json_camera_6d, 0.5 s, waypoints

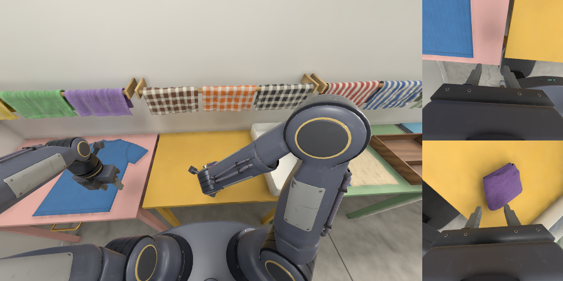R 23 188 648, 12 29 95, 37 -90 23, 50. L -376 176 536, -1 67 75, 100 -4 4, 48. Base. Head -3 49. Camera 691, 0 -66 -75
{"right": {"position": [0.023, 0.188, 0.648], "rotation": [-0.921, -0.325, 0.214, 0.371, -0.899, 0.231], "gripper": 0.050}, "left": {"position": [-0.376, 0.176, 0.536], "rotation": [-0.052, -0.746, 0.664, 0.999, -0.036, 0.039], "gripper": 0.048}, "base": [0.000, 0.000, 0.000], "head": [-0.052, 0.849]}

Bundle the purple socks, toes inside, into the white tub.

{"right": {"position": [0.023, 0.173, 0.643], "rotation": [-0.725, -0.607, 0.325, 0.682, -0.701, 0.210], "gripper": 0.056}, "left": {"position": [-0.375, 0.176, 0.536], "rotation": [-0.052, -0.746, 0.664, 0.999, -0.036, 0.039], "gripper": 0.048}, "base": [0.000, 0.000, 0.000], "head": [-0.054, 0.849]}
